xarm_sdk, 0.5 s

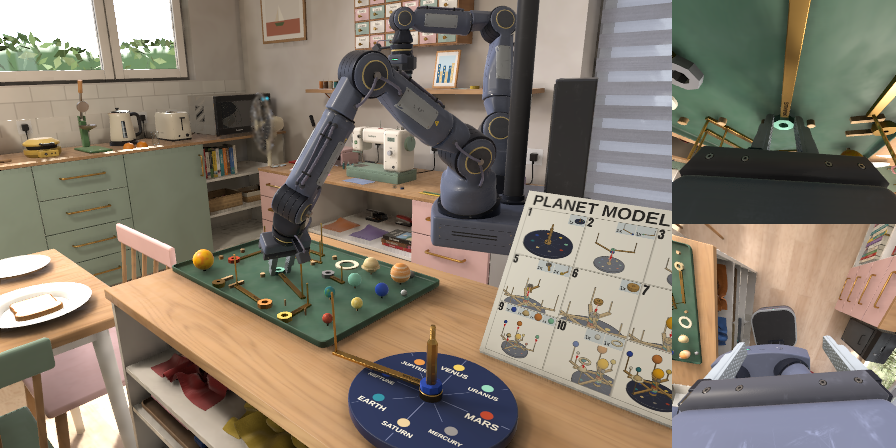R 354 -131 1247, 0 0 -100, 0 -100 0, 110. L 437 481 862, 41 -32 -85, 61 79 0, 29. Base. Camera -215 1416 1317, 45 -85 -29, -89 -46 -3
right.set_servo_cartesian([353.5, -131.0, 1247.3, 180.0, 0.1, 0.0])
right.set_gripper_position(850)
left.set_servo_cartesian([437.1, 481.4, 862.4, 180.0, 31.5, 142.1])
left.set_gripper_position(222)
base.move(0.0, 0.0, 0.0)

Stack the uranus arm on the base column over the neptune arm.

right.set_servo_cartesian([353.7, -130.8, 1247.2, 180.0, 0.1, 0.0])
left.set_servo_cartesian([413.6, 496.5, 897.9, 180.2, 31.5, 145.2])
left.set_gripper_position(0)
base.move(-0.1, -0.1, 0.0)
